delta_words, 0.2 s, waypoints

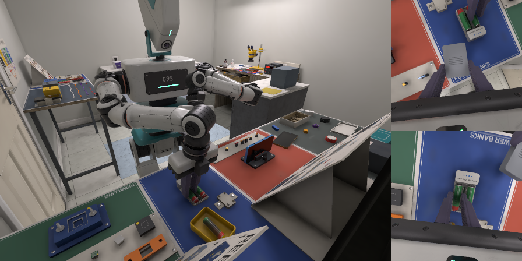R -24 429 407, -12 98 16, 80 0 60, 21. L -1 395 576, 0 92 -39, -93 -14 -33, 55. Base. Camera 457, -1 48 88, 100 1 0

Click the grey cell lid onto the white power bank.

R left 1 up 22 near 17 tipnear 3 tipright 2 L left 5 up 2 near 38 tipaway 1 ccw 4 tipright 2 close 10 B500500500
